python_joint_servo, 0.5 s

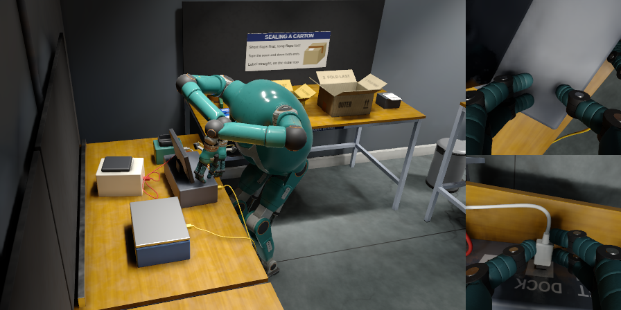R joints 141 16 -95 89 105 -77 17, 401 138 51, 12 -9 -99, 15 99 -7, 11, tips 0 -14 145, 12 13 146, -12 14 147. L joints 118 83 -79 109 -72 79 -117, 501 222 108, 4 -17 -98, -98 -20 -1, 22, tips 0 21 146, 12 -19 146, -12 -17 146. Torso joints 363. Base. Camera 1341 1478 1050, -54 -69 -48, -80 60 4
right.servo_j([2.454, 0.281, -1.656, 1.553, 1.838, -1.336, 0.291])
right.gripper.move(0.011)
right.move_thumb(0.000, -0.014, 0.145)
right.move_index(0.012, 0.013, 0.146)
right.move_middle(-0.012, 0.014, 0.147)
left.servo_j([2.056, 1.452, -1.382, 1.903, -1.263, 1.384, -2.035])
left.gripper.move(0.022)
left.move_thumb(0.000, 0.021, 0.146)
left.move_index(0.012, -0.019, 0.146)
left.move_middle(-0.012, -0.017, 0.146)
torso.move(0.363)
base.move(0.000, 0.000, 0.000)

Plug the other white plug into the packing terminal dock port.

right.servo_j([2.455, 0.278, -1.656, 1.547, 1.836, -1.339, 0.288])
right.gripper.move(0.000)
right.move_thumb(0.000, -0.003, 0.140)
right.move_index(0.012, 0.005, 0.143)
right.move_middle(-0.012, 0.005, 0.143)
left.servo_j([2.039, 1.454, -1.393, 1.898, -1.259, 1.379, -2.042])
left.gripper.move(0.026)
left.move_thumb(0.000, 0.020, 0.146)
left.move_middle(-0.012, -0.027, 0.150)
